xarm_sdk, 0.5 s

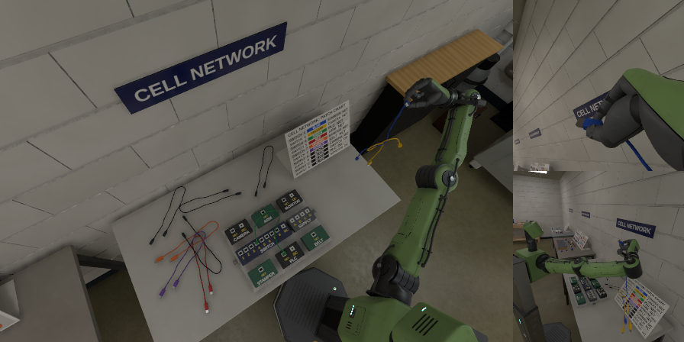R 258 -639 1520, 53 83 -18, 76 -37 54, 2, tips 18 35 124, 16 58 125, 6 45 63, -10 43 56. Base. Camera 459 58 2116, 18 -38 -91, -89 -46 2
arm.set_servo_cartesian([257.6, -639.4, 1520.0, 108.2, -55.4, 132.0])
arm.set_gripper_position(16)
arm.move_thumb(17.8, 34.7, 123.9)
arm.move_index(15.8, 58.0, 125.3)
arm.move_middle(6.4, 45.1, 62.6)
arm.move_ring(-10.1, 43.0, 55.7)
base.move(0.0, 0.0, 0.0)

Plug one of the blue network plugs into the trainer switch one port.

arm.set_servo_cartesian([253.5, -638.2, 1534.7, 107.1, -54.2, 131.9])
arm.set_gripper_position(3)
arm.move_thumb(19.9, 63.6, 110.9)
arm.move_index(21.7, 29.8, 110.9)
arm.move_middle(6.3, 45.2, 62.6)
arm.move_ring(-10.1, 42.8, 55.8)
